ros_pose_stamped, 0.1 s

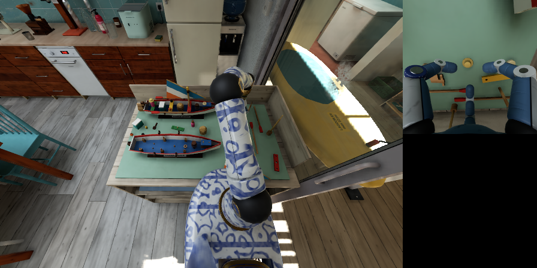R 577 -61 940, 0 3 -100, 82 -57 -2, 52, tips 0 -34 135, 29 17 135, -30 17 135. Base. Head 0 57. Camera 10 151 1594, 55 0 -84, 0 -100 0
pose: {position: {x: 0.5769, y: -0.0610, z: 0.9405}, orientation: {x: -0.886, y: -0.463, z: -0.005, w: 0.013}}
gripper: {position: 0.0520}
thumb: {thumb_x: 0.0000, thumb_y: -0.0340, thumb_z: 0.1349}
index: {index_x: 0.0292, index_y: 0.0170, index_z: 0.1349}
middle: {middle_x: -0.0295, middle_y: 0.0172, middle_z: 0.1354}
base: {forward: 0.0000, left: 0.0000, turn_left: 0.000}
head: {pan: -0.003, tilt: 0.993}

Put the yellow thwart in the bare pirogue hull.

pose: {position: {x: 0.6179, y: -0.0964, z: 0.9298}, orientation: {x: -0.964, y: -0.265, z: -0.005, w: 0.008}}
gripper: {position: 0.0513}
thumb: {thumb_x: 0.0000, thumb_y: -0.0340, thumb_z: 0.1344}
index: {index_x: 0.0291, index_y: 0.0170, index_z: 0.1350}
middle: {middle_x: -0.0294, middle_y: 0.0173, middle_z: 0.1355}
base: {forward: -0.0001, left: 0.0000, turn_left: 0.000}
